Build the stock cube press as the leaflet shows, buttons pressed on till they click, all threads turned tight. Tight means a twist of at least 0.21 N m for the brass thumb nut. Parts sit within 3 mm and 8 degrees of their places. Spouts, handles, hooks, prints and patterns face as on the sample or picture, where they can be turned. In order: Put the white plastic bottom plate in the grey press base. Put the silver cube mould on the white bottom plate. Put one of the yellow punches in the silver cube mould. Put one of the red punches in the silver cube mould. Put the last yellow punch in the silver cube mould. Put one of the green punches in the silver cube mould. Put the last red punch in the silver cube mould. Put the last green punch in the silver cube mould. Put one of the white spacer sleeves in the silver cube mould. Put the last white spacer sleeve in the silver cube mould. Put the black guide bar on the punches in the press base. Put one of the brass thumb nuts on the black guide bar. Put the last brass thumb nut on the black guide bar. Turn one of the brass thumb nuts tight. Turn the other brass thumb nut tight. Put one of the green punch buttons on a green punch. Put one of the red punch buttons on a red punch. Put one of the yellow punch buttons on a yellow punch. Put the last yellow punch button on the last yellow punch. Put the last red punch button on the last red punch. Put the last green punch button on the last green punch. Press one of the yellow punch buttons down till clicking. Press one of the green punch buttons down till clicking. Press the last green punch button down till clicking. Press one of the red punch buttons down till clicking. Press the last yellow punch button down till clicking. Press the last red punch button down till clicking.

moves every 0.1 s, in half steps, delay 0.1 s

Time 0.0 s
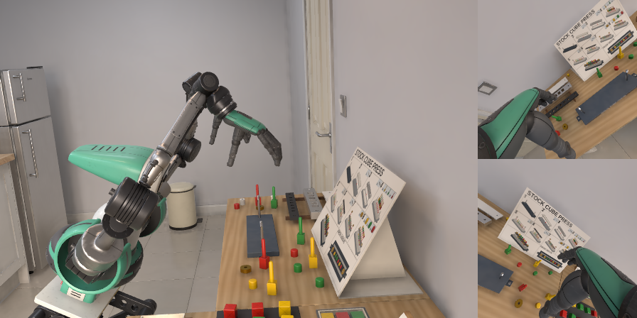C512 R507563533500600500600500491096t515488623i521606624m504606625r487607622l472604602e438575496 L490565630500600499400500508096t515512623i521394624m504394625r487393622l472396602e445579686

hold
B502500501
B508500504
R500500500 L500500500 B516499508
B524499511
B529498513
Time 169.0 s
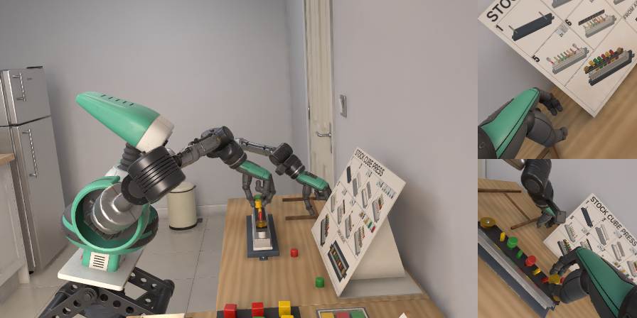C512 R511602576500600500598500519013t514530625i525557626m506559625r490543556l478542551e458555492 L565624609510599500405510531031t515476625i524430626m506430625r490459566l478461560e477577674

R501518520502498500500 L606490490500504494500
R500514504 L580494491500504494500
R498510498 L548504492
R498502500500500498500 L522506497
R498500500 L506506498
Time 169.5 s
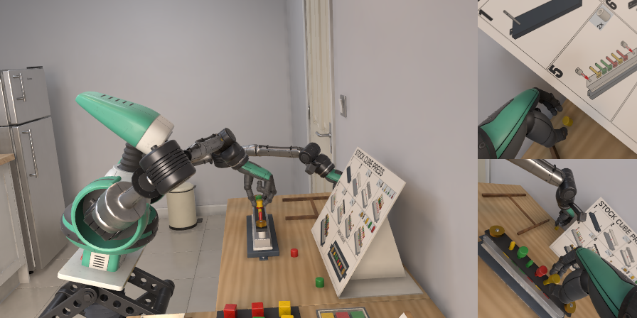C512 R511605580500600500598500520013t514530625i525557626m506559625r490543556l478542551e460555493 L585624607513599501407512534031t515476625i524430626m506430625r490459566l478461560e484582658

hold
L500500498
R500500500
hold
Ri497490497m500496499
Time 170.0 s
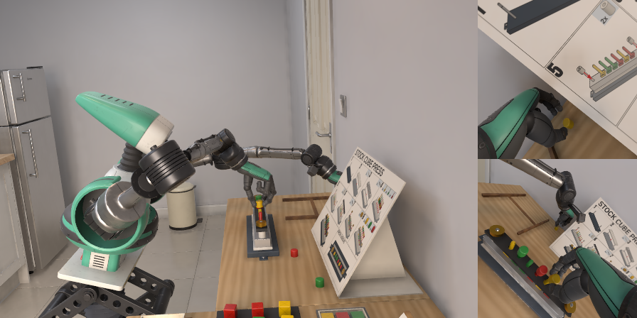C512 R511605580500600500598500520013t514530625i525557626m506559625r490543556l478542551e460555493 L586625607514599501407513534031t515476625i524430626m506430625r490459566l478461560e484583658

R500500500 L500506500
R500502500500500502500 L500516500
R500506500 L500528500
R500510502498500502500 L500534500498500500500
R500512502 L500528500
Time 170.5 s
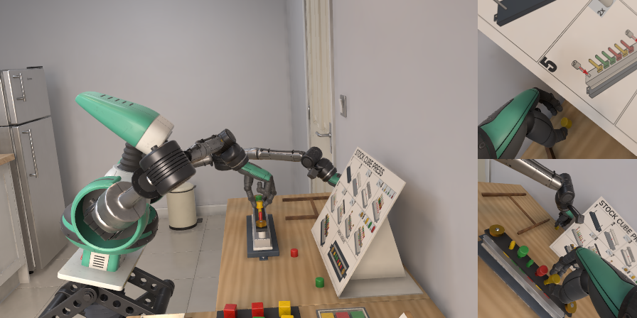C512 R511606580499600500598501520013t514530625i524557627m506559625r490543556l478542551e461555494 L586629607514599501407513534031t515476625i524430626m506430625r490459566l478461560e484585659

R500512500 L500516500e498500502
R498508500
R498506500
Rt504514496i497490496
hold
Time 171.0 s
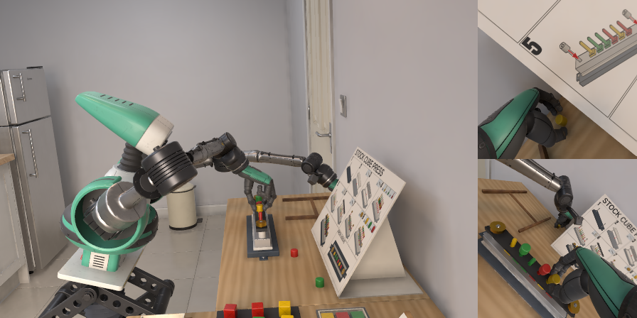C512 R511608580499600500598501520013t514530625i524557627m506559625r490543556l478542551e461556494 L586632607514599500407514534031t515476625i524430626m506430625r490459566l478461560e484585659

hold
Rt502507498i499495498m500498499 Lt500494500i500506500m500504500
R500498498t499500500i501500500m500501500
Rt500499500i500501500 Lt500494500i500506500m500505500
R500496500t500499500i500501500m500502500 L500500500t500495500i500506500m500505500
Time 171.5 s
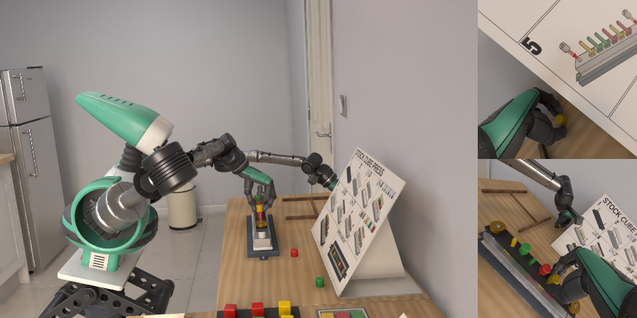C512 R511608580499600499598501520015t514529625i524559626m506560625r490543556l478542551e461556494 L586632607514599500407513534022t515471625i524435626m506434625r490459566l478461560e484585659

Rt500498500i499502500m500502500 Lt500495500i500506500m500505500
R500496500t500498500i500502500m500503500 Lt500495499i500506499m500505500
R500492500t500493500i499511499m500508500r500498503l501498502 L500500500t500499499i500501499m500505500
R500488500t501489500i500515499m500513500r500499503l500499503 Lt501494498i499503499m500501499r500500499
R498482500t501490499i500514499m500512500r500498506l500498506 L496494500t501489497i499505498m500502498r500500497l501500498
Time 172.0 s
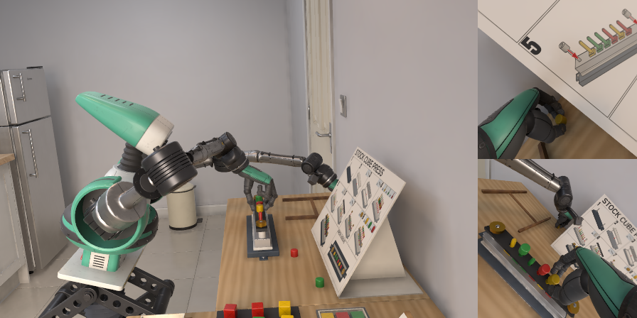C512 R511607580499600499598501520027t514524625i524566626m506566625r490542557l478541552e461556494 L586632607514599500407514534015t514470625i524440625m506439626r490459566l478461560e484585659

R500478498t501495500m500508500r500500504l500499504 L488486502i499505499
R513476482r500499502 L464472503500498498500r500500497l501499497
R525482463500496500500r500500502l501500502 L434464505500496500500t502491498m500503499r500500497
R542496440500494500500t500501500e482522459 L410460507500496500500i499506498l500500498
R553512424500492500500r500500502e480532453 L398458506500494502500t502490497i498507498m500505498r499500497l500500498
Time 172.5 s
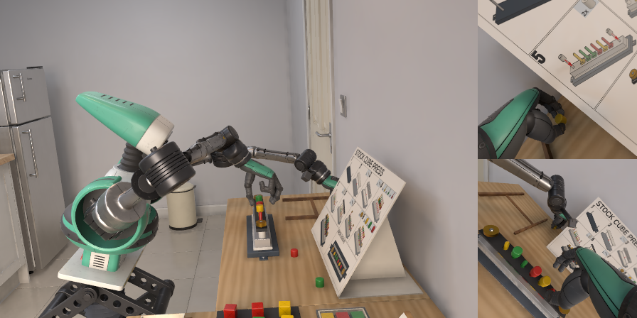C512 R515603575499600499598501522045t515516625i524577625m507577625r490541563l479539557e459558489 L577626608515599500406514532013t514467624i524440626m507438625r491459562l479460556e479579670

R561520414502492498500r500500502l500500502e480540451 L394458508500494502500t502488497l500500498
R561524414502492498500e482542455 L394458508500494502500r500500497l500499498
R557530420500492498500e483538463 L394456508500494502500r500499497l500499498
R545542434500492498500r500499501 L392458508m499505498l500499498
R530564459500492498500 L394458508500494502500e454472542
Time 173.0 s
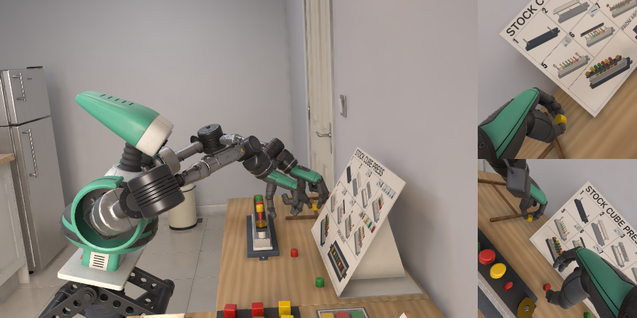C512 R529609555500600500596500529045t515517625i524577625m507577625r490541565l478539560e454568479 L551616609516599500405515528013t514467625i524440626m507439625r490459558l478459553e468571686

R515578481500492500500 L394456508500494502500r500499499l500499498
R502570494 L392456508502494502500
R498550500500498498500 L392458508502494504500
R498526502 L398460506i499508497r500499499e461484527
R498514500 L406464506500496502500e461482523
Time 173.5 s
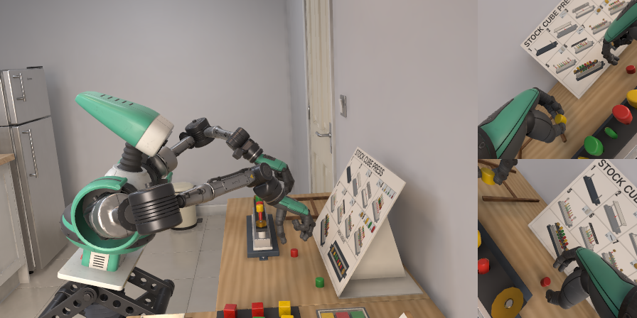C512 R532625551500600500594500533045t515517625i524577625m506577625r490540566l478539560e455574477 L524605611515599501404515523013t514467625i524440626m506439625r490458557l478458551e457566695

R500504500500500500500 L432476505500496502500
L458490502
L482502501
L496504500
hold
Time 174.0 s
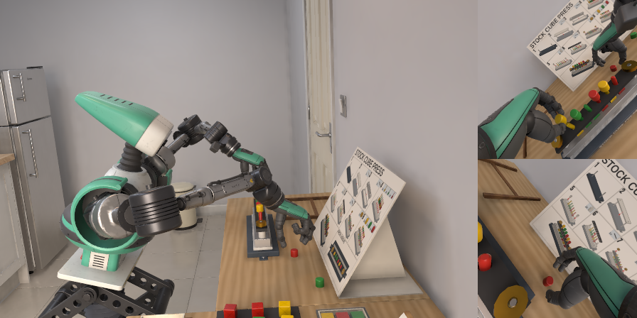C512 R532626551500600500594500533045t515517625i524577625m506577625r490540566l478539560e455574477 L511602612515599501403514521013t514467625i524440625m506439625r490457556l478458551e453565698

hold
hold
hold
R500512498t500503500i500497500m500497500 L498502500500500502500
R500524498500500502500t500506500i500495500m500495500 L498504500498500504500
R498532500i500495500m500495500 L498508502496500506500
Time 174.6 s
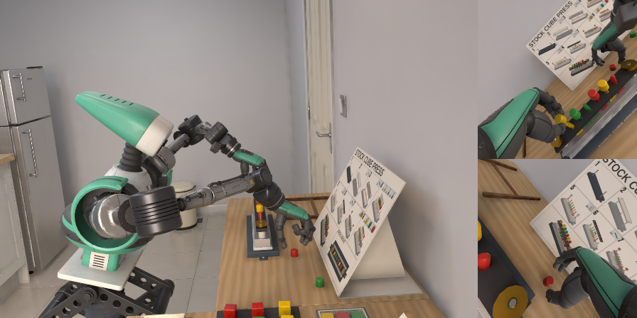C512 R532628550500600500594500533039t515520625i524574625m506574625r490540566l478539560e455575477 L511603612513599501403513521013t514467625i524440625m506439625r490457556l478458551e453565698

R500528500t500505500i500495500m500495500 L500510502496500506500
R500522500t500505500i500495500m500495500 L498510502498500506500
R498512500t500505500i500495500m500495500 L498510500
R498504500t500505500i500495500m500495500 L498510500
Rt500505500i500495500m500495500 L500512500
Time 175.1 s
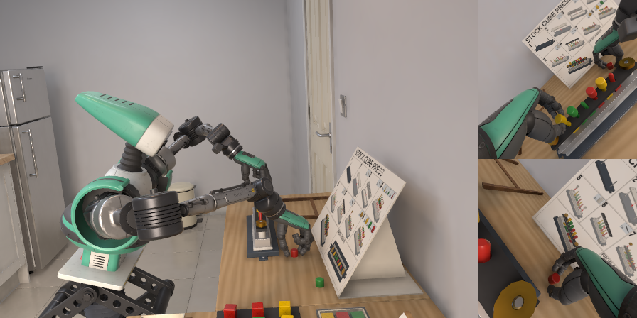C512 R532633551499600500594500533024t515527625i524566625m506566625r490540566l478539560e455576476 L511605612509600499403509520013t514467625i524440625m506439625r490457556l478458551e453566698

R500500500t500505500i500495500m500495500 L500512500
Rt500505500i500495500m500495500 L500510500
Rt500506500i500495500m500495500
Rt500503499i500499500m500499500
Rt500507498i499498499m500498499r500500499l500500499
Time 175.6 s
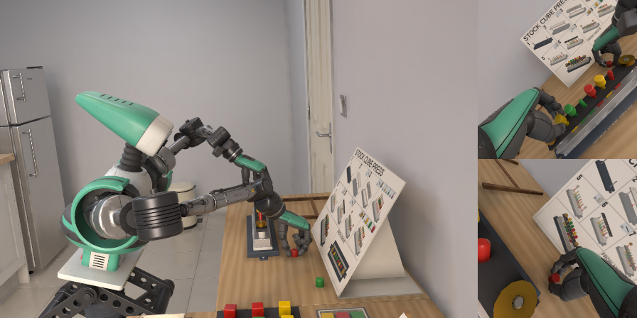C512 R532633551500600500594500533015t515531625i524561626m507561626r490540566l478539560e456576476 L511607612509600499403509521013t514467625i524440625m506439625r490457556l478458551e453567698

Rt501511496i499496498m500496497r500500497l501500497
Rt501513496i499494498m499494497 Lt502491497i499505499m500503499
Rt501512496r500500497l501500497 Lt501497500i500502500m500501500
Ri499493498r500500497l501500498 L498498500t500501500i500499500m500499500
Rm500494498l500500498 Lt500501500m500499500
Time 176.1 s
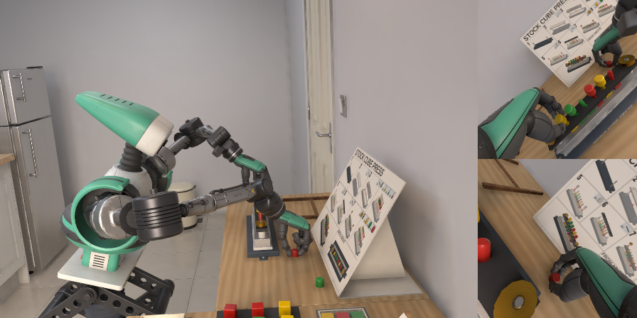C512 R532633551499600500594500533013t515533624i524562625m506561625r490540562l479539556e456576476 L511607612509600499403509520015t515469625i524439626m506438625r490457556l478458551e453567698

R500498500r500500497l500500498 L500498500t500502500i500498500m500498500
R500492500 L500496500t500502500i500498500m500497500
R500482500r500501497l500501498 Lt500506500i500494500m500494500r500501501l500501501
R498456502500502500500e494480502 L500492500t500509499i500490499m500490500r500503503
R494434506500504500500e492470504 L500488500m500493500r500502506l501502505
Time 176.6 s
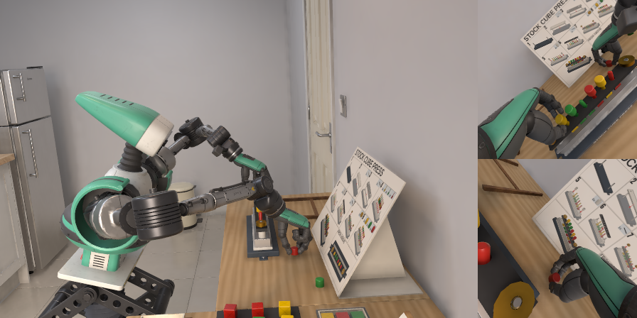C512 R532629551499600500595501533013t515533624i524561625m506561625r490541558l479540553e455575477 L511607612509600499403509520028t514475625i524433626m506431625r490459557l478459551e453567698

R481422519500506498500r499501499l500501498 L498482500i499495500r500501504l501501504
R465424533500508500500 L498478502t501501500r500500503l501501506
R450430548500508500500 L497472516500500502500r500500502
R442436558500508500500r500501499 L495472536r500500502l500501504e471504523
R438440564498508500500 L489478566500502504500r500500502l500500502e450520540
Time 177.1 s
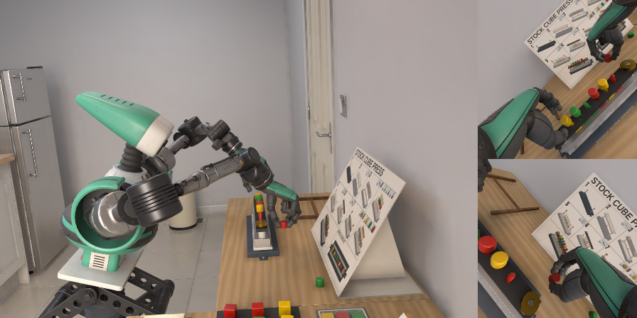C512 R523611560500600501596499527013t515533624i524561625m506561625r490542557l478541551e454566480 L510601615508600499402509520036t515479624i523428625m506428625r490460563l479461559e450566700

R438444564498508500500e505450534 L487488588500504504500r500500502l500500501e438538552
R446460554500508500500 L484496599500504506500r500500502e432550551
R456478542500508500500 L484496599502504506500r500500502
R475502523 L484496597502504506500
R490512510500502502500 L486496600502504506500
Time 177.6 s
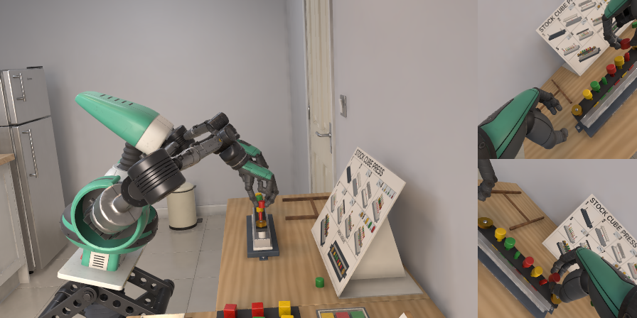C512 R511603572501600500598499520013t515533624i524561625m506561625r490542556l478541551e456558486 L506599639504600499403504524036t515479624i523428625m506428625r490460566l479461560e434578712

R498514502 L486496600
R500508500 L486496594502502504500
L489496574502502504500
L492498550502502504500
L497498524
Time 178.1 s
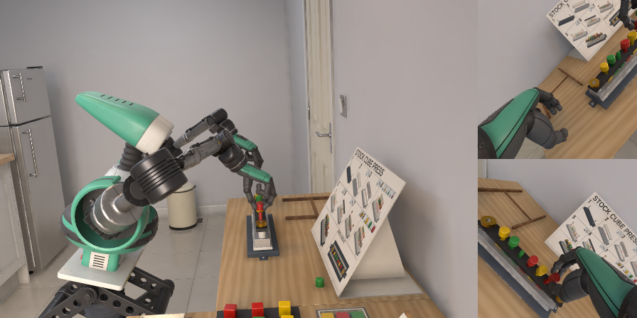C512 R511605572500600500598500520013t515533624i524561625m506561625r490542556l478541551e456558487 L503599660501600499403501526036t515479624i523428625m506428625r490460566l479461560e421588716

L498500508
R500500500
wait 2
R498500500502500500500
R498502500504500498500
R498504500504500498500
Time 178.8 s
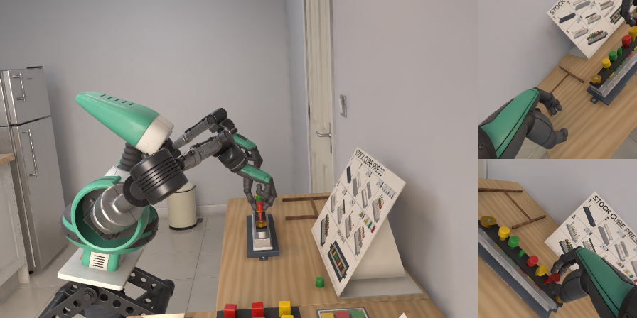C512 R511605572500600501598499520013t515533624i524561625m506561625r490542556l478541551e456559486 L503599661500600500403500526036t515479624i523428625m506428625r490460566l479461560e421588716

R498506500504500500500
R498506500
R500508498502500500500
R500508498
R500510500
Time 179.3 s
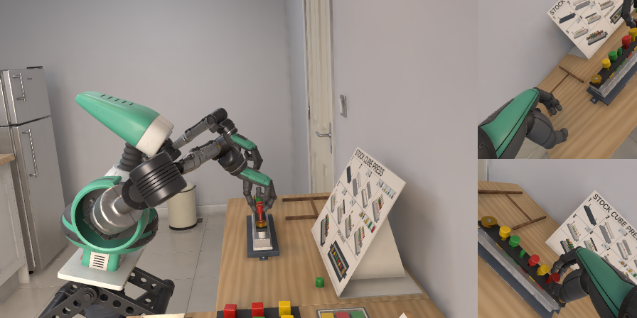C512 R510607572500600504598499520013t515533624i524561625m506561625r490542556l478541551e456560485 L503599661500600500403500526036t515479624i523428625m506428625r490460566l479461560e421588716

R500508500
R500506500t502512497i498493498r500501499
R500502500
hold
hold
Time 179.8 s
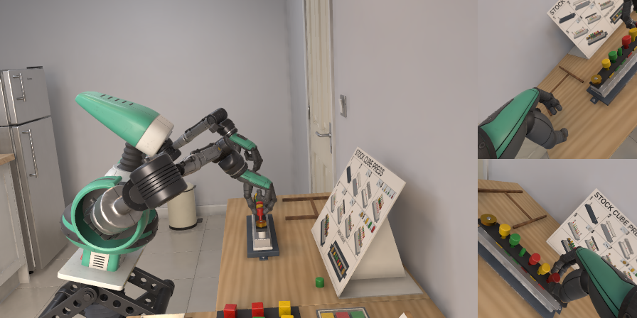C512 R511608572500600504598499520013t515532625i524561625m506560625r490543556l478541551e456560485 L503599661500600500403500526036t515479624i523428625m506428625r490460566l479461560e421588716

Rt501506499i499496499m500497499
Rt500500499i501500500m500499500
R498498500t500499500i500501500m500501500
Rt500499500i500502500m500502500
R500496500t500499500i499502500m500503500
R500496500t500498500i500503500m500503500
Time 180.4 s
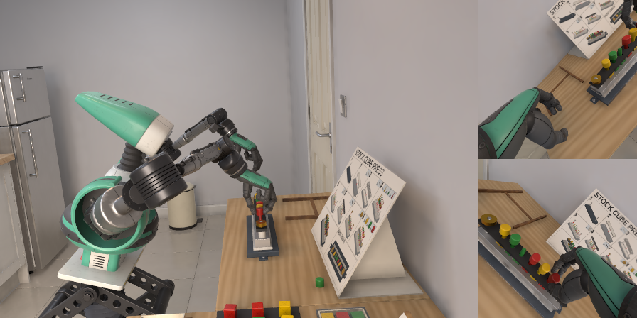C512 R510608572500600504598499520018t515530625i524563626m506563625r490543556l478541551e456560485 L503599661500600500403500526036t515479624i523428625m506428625r490460566l479461560e421588716

R500492500t500492500i500508500m500508500r500498504l500500502
R500488500t500487500i500513500m500513500l500499503
R500480500i500510500r500498507l501498506
R500476498500502500500
R507478484500510500500t500498500r500500504l500500503
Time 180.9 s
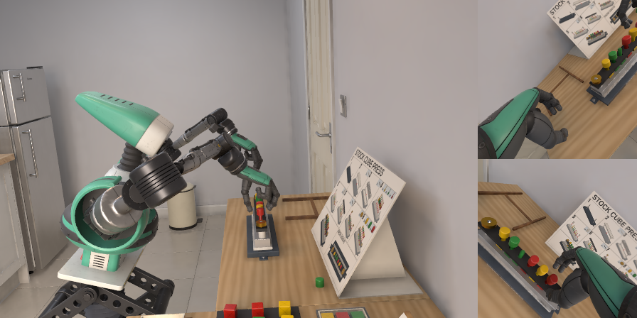C512 R511604572500600504598499519044t515517625i524576626m506576625r490540563l479539556e456560485 L503599661500600500403500526036t515479624i523428625m506428625r490460566l479461560e421588716

R515484469500520500500r500500502l500500502e486490495
R522500451498530500500r500500502l500500502
R528514439498536500500r500500502 L500498500
R532520435498540500500
R533522433500542500500
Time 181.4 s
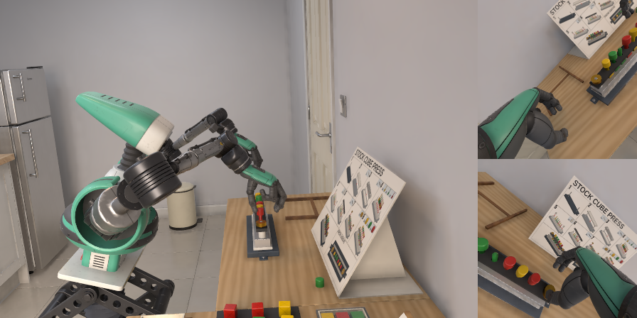C512 R516605560501600503600499494045t515517625i524576626m506577625r490540566l478539559e453560483 L503598661500600500403500526036t515479624i523428625m506428625r490460566l479461560e421589716

R531522433498542500500
R530522435498540500500e498504496
R530522435498540500500e500504498
R532520435498542500500e502504498
R531522433498542500500e504506500
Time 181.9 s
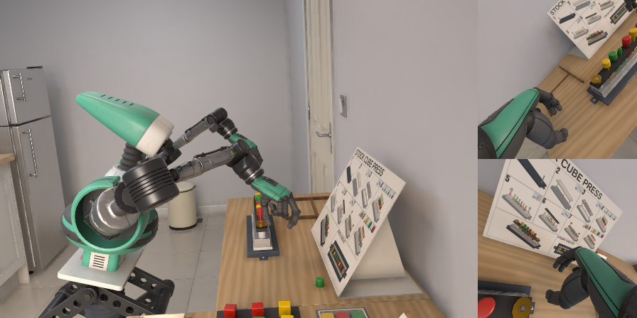C512 R524611543502600502591499458045t515517625i524576626m506577625r490540566l478539559e453562481 L503599661500600500403500526036t515479624i523428625m506428625r490460566l479461560e421588716

R533520433498540500500e506504502
R533522433500540500500
R532520435500542500500
R530524435498542502500
R532522435498540502500
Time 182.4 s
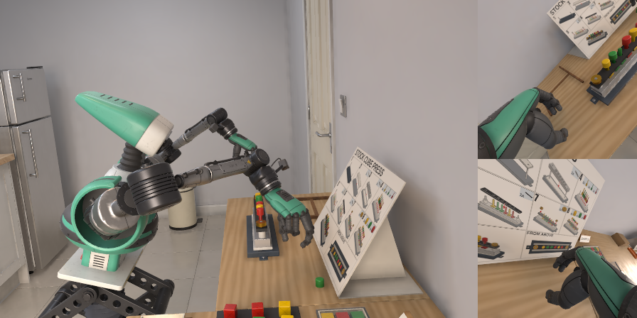C512 R533617526501600501570500429045t515517625i524576626m506577625r490540566l478539559e455564482 L503599661500600500403500526036t515479624i523428625m506428625r490460566l479461560e421588716

R532522435498540500500e516506511
R530520435500540500500e518506513
R530520435500540500500e518506513
R528520439500538500500
R522520455498528500500
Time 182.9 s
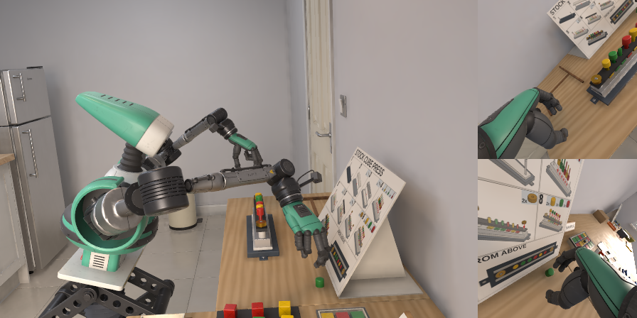C512 R541622509500600501541501409045t515517625i524576626m506577625r490540566l478539559e459566484 L503598661500600500403501526036t515479624i523428625m506428625r490460566l479461560e421588716

R513520472498518500500
R506514488
R502508496500502500500
R500504500
hold
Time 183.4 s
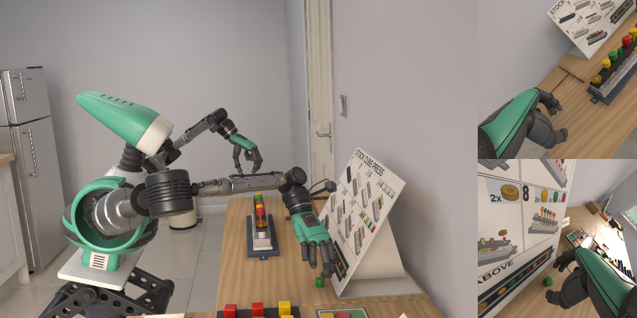C512 R542626505500600500533500406045t515517625i524576626m506577625r490540566l478539559e461568485 L503599661500600500403500526036t515479624i523428625m506428625r490460566l479461560e421588716

hold
hold
R498510500t500506500i500494500m500495500
R498524500
R498532500t500506500i500494500m500495500
R500530500t500505500i500494500m500495500
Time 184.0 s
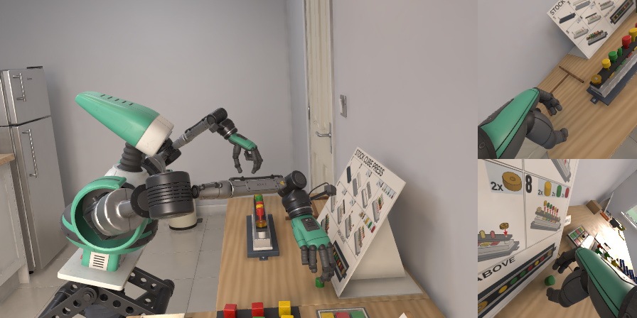C512 R542630506500600500534500406034t515522625i524571626m506572625r490540566l478539559e462569485 L503599661500600500403500526036t515479624i523428625m506428625r490460566l479461560e421588716

R500520500t500505500i500494500m500495500
R498512500t500505500i500494500m500495500
R498506500t500506500i500494500m500495500
Rt500506500i500494500m500495500
Rt500505500i500494500m500495500
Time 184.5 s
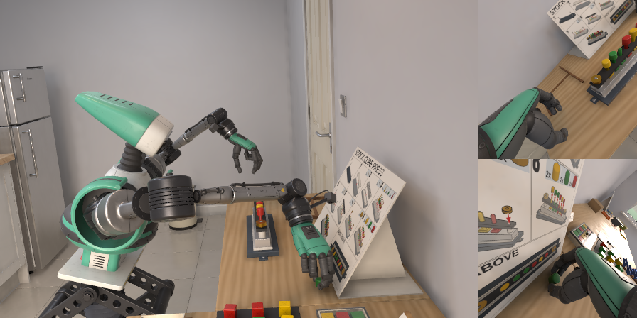C512 R542633506500600500534500406018t515530625i524562626m506564626r490540566l478539559e462571485 L503598661500600500403500526036t515479624i523428625m506428625r490460566l479461560e421588716

Rt500501500i500498500m500495500
Rm500495500
R500498500t500505498i499496498m500499499
R500490500t501511497i499494498m500498498r500500499l501500499
R498480504500496500500t501513496i499494498m500498498r500500497l501500497
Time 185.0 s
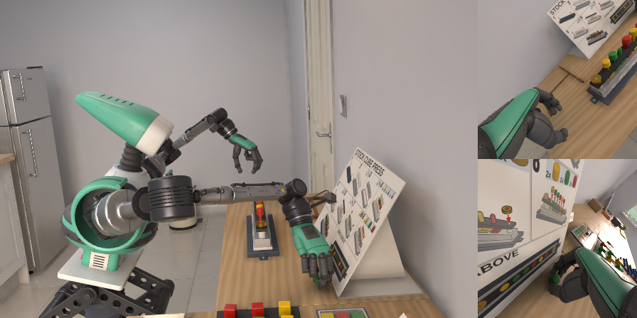C512 R542633506500600500534500406015t515530625i524559626m506561625r490540566l479539559e462570485 L503599661500600500403500526036t515479624i523428625m506428625r490460566l479461560e421588716

R493462518500486500500m500497499e486478497
R487450538500476500500t501510498r500500497
R478448563500466500500m500496499r500500497l500500498
R469456585500462500500
R464462597500460500500t501511497i499493498m500496498r500500497l500501498
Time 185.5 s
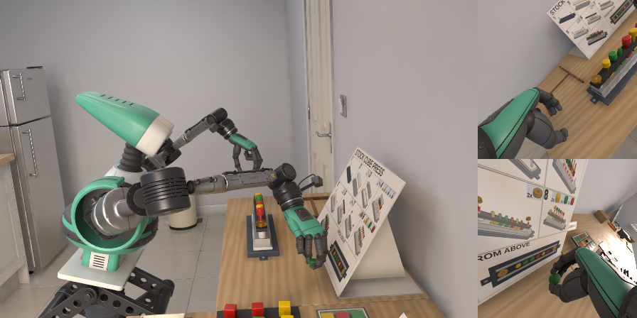C512 R538622517500600500554500416014t515531625i524560626m506561625r490540561l479540555e459565484 L503598661500600500403500526036t515479624i523428625m506428625r490460566l479461560e421588716

R464464601500460500500t502512497m500495498l500501498e498476512
R464464601500460500500t502513496i498492498r500501497l500501498e499474516
R464464601500460500500t502514496l500501498e501474520
R464466599500460500500r500501498l500501498e505478522
R464466599502458502500e507478526
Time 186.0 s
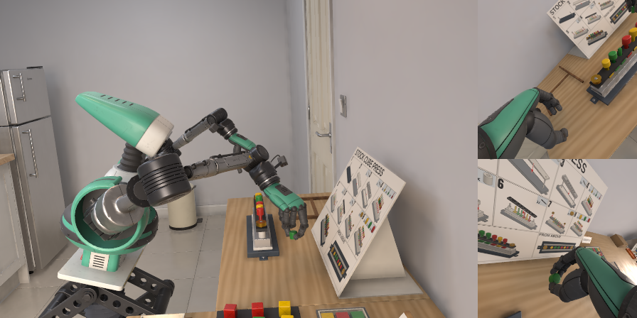C512 R529613543501600499580499439013t515532625i524559626m506561625r490541557l478541552e459560489 L503599661500600500403500526036t515479624i523428625m506428625r490460566l479461560e421589716

R464462601502458500500r499501499e507476528
R464466601502460500500e511480530
R464464601500460500500e513480535
R464466599500460502500r500501499e513480537
R464466599502460502500e513482539
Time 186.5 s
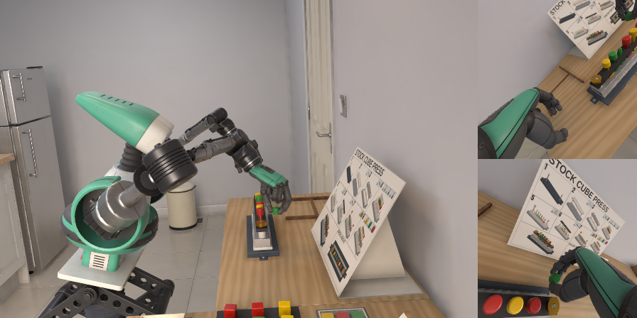C512 R520604569501600500596499472013t515532625i524559626m506561625r490542556l478542551e462554497 L503599661500600500403500526036t515479624i523428625m506428625r490460566l479461560e421588716

R466464599502460500500e512482541
R464464599502460500500e512484545
R466470593500460500500e512488543
R473498575500460500500e515502529
R482526551502464500500e516512513
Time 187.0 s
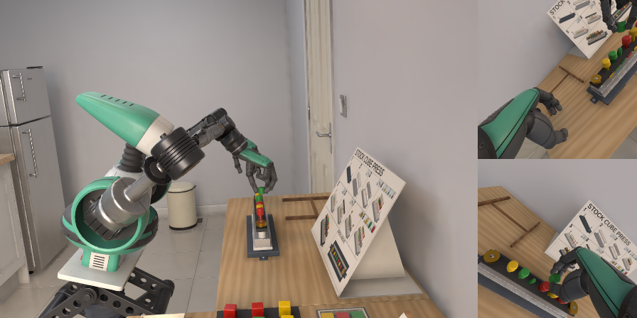C512 R512597593500600500600500507013t515532625i524559626m506561625r490543556l478542551e465550508 L503599661500600500403500526036t515479624i523428625m506428625r490460566l479461560e421589716

R491540524502474500500
R498536506502484500500
R500524500
R500512500
R500504498
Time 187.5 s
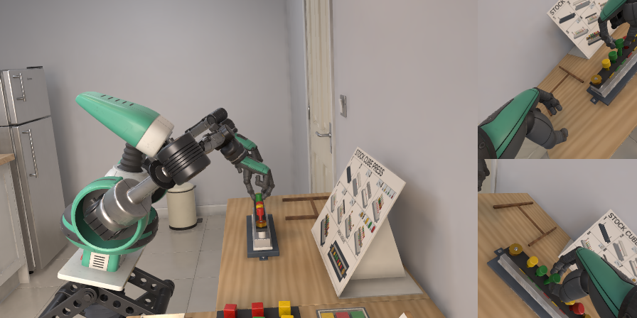C512 R511605596500600501598500520013t515532625i524559626m506561625r490543556l478542551e468554507 L503599661500600500403500526036t515479624i523428625m506428625r490460566l479461560e421589716

hold
hold
hold
R498500500
R498502500
R498506500
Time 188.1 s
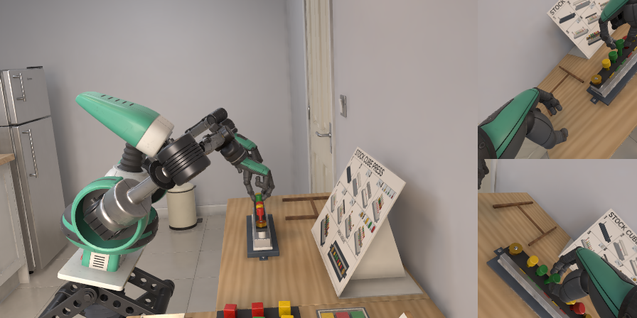C512 R511605596500600501598499520013t515532625i524559626m506561625r490543556l478542551e468554506 L503599661500600500403500526036t515479624i523428625m506428625r490460566l479461560e421589716

R500510500502500500500
R500512500
R500512500
R500510500
R500508500
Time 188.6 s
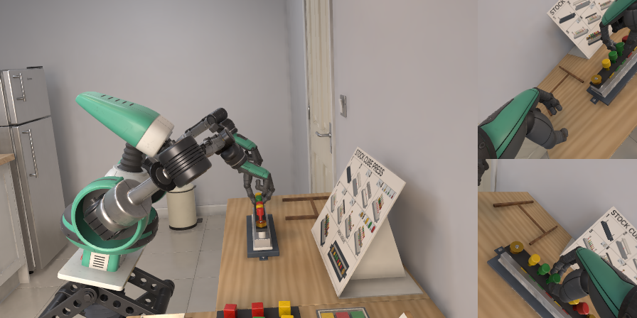C512 R511608596500600502598499520013t515532625i524559626m506561625r490543556l478542551e468555506 L503599661500600500403500526036t515479624i523428625m506428625r490460566l479461560e421589716

hold
hold
hold
R498498500t501507499i500496499m500497499
Rt500499500i500499500m500499500
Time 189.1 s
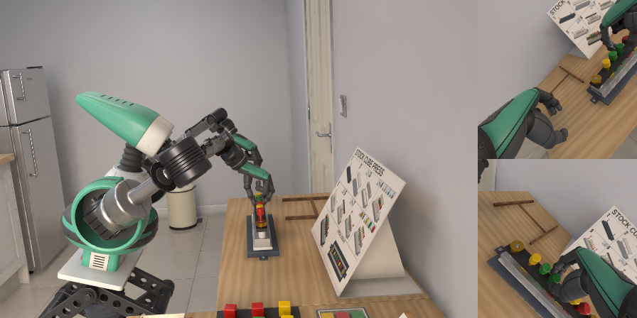C512 R511608596500600502598499520014t515531625i524560626m506561625r490543556l478542551e468555506 L503599661500600500403500526036t515479624i523428625m506428625r490460566l479461560e421589716

Ri500501500m500501500
R500498500t500499500i499502500m500502500
Rt500499500i499503500m500503500
R500496500t500498500i500503500m500503500
R500492500t500494499i500509499m500507499r500500503l500499501
